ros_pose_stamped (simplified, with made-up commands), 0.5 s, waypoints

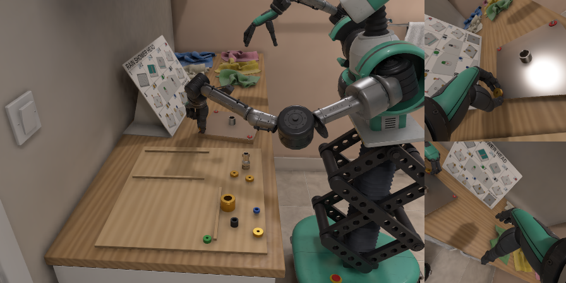R 400 -329 238, 0 0 -100, 100 0 0, 96, tips 15 -12 123, 21 106 124, 4 106 125, -13 107 122, -28 104 102. L 608 42 38, 0 0 -100, -19 98 0, 20, tips 17 -28 124, 24 -64 125, 6 -64 125, -10 -40 61, -21 -40 55. Base. Camera 447 1185 625, 10 -87 -49, -100 -9 -3
right_pose: {position: {x: 0.4003, y: -0.3286, z: 0.2382}, orientation: {x: -0.707, y: -0.707, z: 0.000, w: 0.002}}
right_gripper: {position: 0.0960}
right_thumb: {thumb_x: 0.0150, thumb_y: -0.0120, thumb_z: 0.1231}
right_index: {index_x: 0.0211, index_y: 0.1057, index_z: 0.1242}
right_middle: {middle_x: 0.0040, middle_y: 0.1063, middle_z: 0.1253}
right_ring: {ring_x: -0.0125, ring_y: 0.1067, ring_z: 0.1216}
right_little: {little_x: -0.0281, little_y: 0.1044, little_z: 0.1022}
left_pose: {position: {x: 0.6082, y: 0.0421, z: 0.0382}, orientation: {x: -0.096, y: 0.995, z: 0.001, w: 0.001}}
left_gripper: {position: 0.0205}
left_thumb: {thumb_x: 0.0165, thumb_y: -0.0283, thumb_z: 0.1245}
left_index: {index_x: 0.0235, index_y: -0.0640, index_z: 0.1252}
left_middle: {middle_x: 0.0060, middle_y: -0.0636, middle_z: 0.1251}
left_ring: {ring_x: -0.0097, ring_y: -0.0399, ring_z: 0.0610}
left_little: {little_x: -0.0214, little_y: -0.0396, little_z: 0.0551}
base: {forward: 0.0000, left: 0.0000, turn_left: 0.000}

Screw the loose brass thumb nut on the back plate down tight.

right_pose: {position: {x: 0.3996, y: -0.3276, z: 0.2395}, orientation: {x: -0.707, y: -0.707, z: 0.000, w: 0.000}}
left_pose: {position: {x: 0.6065, y: 0.0430, z: 0.0385}, orientation: {x: -0.580, y: 0.814, z: -0.002, w: -0.002}}
left_gripper: {position: 0.0235}
left_thumb: {thumb_x: 0.0155, thumb_y: -0.0279, thumb_z: 0.1244}
left_index: {index_x: 0.0234, index_y: -0.0662, index_z: 0.1252}
left_middle: {middle_x: 0.0060, middle_y: -0.0659, middle_z: 0.1252}
left_ring: {ring_x: -0.0099, ring_y: -0.0400, ring_z: 0.0608}
left_little: {little_x: -0.0207, little_y: -0.0397, little_z: 0.0558}
base: {forward: -0.0001, left: 0.0000, turn_left: 0.000}
